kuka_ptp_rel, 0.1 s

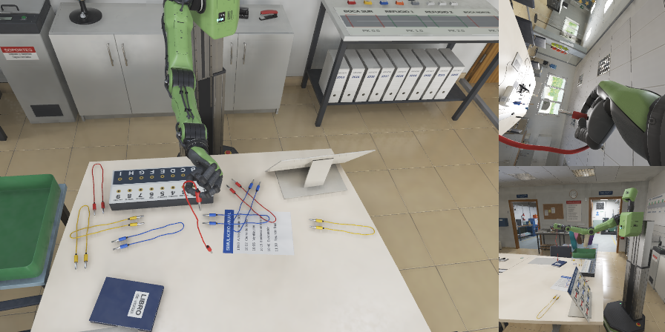R joints 59 24 42 -4 -57, 817 -499 618, 60 -80 -10, 76 52 37, 1, tips 17 35 106, 19 57 108, 6 45 63, -10 44 56. Torso joints 911. Base. Camera 1270 -714 1358, -49 40 -77, 55 83 8

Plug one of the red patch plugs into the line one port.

PTP_REL {A1 0.14, A2 -0.02, A3 -0.28, A4 0.15, A5 -0.02}
GRIP(0.1)
SET_base({forward 0.0, left 0.0, turn_left -0.13})
